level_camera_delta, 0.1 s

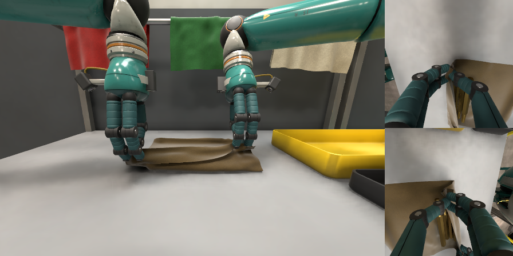R 98 82 261, 0 93 -36, 0 -36 -93, 0, tips 0 -6 146, 12 3 147, -12 2 147. L -102 90 224, 1 99 -11, 1 11 99, 0, tips 0 7 146, 12 -5 148, -12 -5 147. Base. Head 0 13. Camera 134, 0 22 98, 100 0 0

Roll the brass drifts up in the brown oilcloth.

R501496503502500500501t500522487i500482490m500482490 L499492507495500500501t500475486i500520490m500517491 B500500500 E500501
